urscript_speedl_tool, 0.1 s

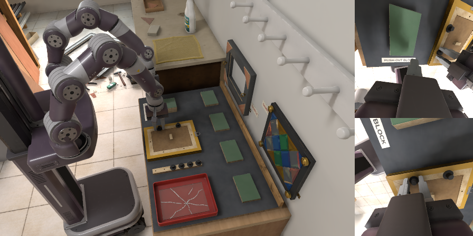R -130 869 817, 0 100 0, 98 0 18, 27. L -164 814 950, 5 95 -32, 17 -33 -93, 0. Base. Camera 923, -4 71 71, 100 5 0

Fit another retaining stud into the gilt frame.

speedl(in_tool([-0.054, 0.005, -0.056, 0.00, 0.00, 0.00]), a=5) # right
rq_move(183) # right
speedl(in_tool([0.000, 0.000, 0.000, 0.00, 0.00, 0.00]), a=5) # left
rq_move(255) # left
set_base([0.000, 0.000, 0.00])
